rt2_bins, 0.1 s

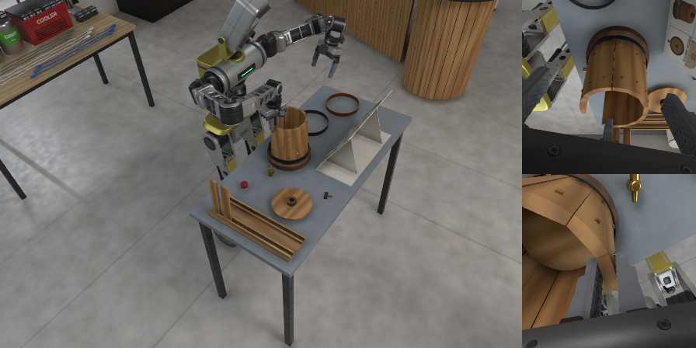R 292 -48 235, -1 -3 -100, -25 -97 3, 15. L 336 263 382, -11 -33 -94, 95 -31 0, 110. Base. Camera 1235 -1187 1499, -46 51 -73, 77 63 -6

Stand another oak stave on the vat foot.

0 128 129 136 128 128 128 220 128 128 128 128 128 128 0 128 128 128
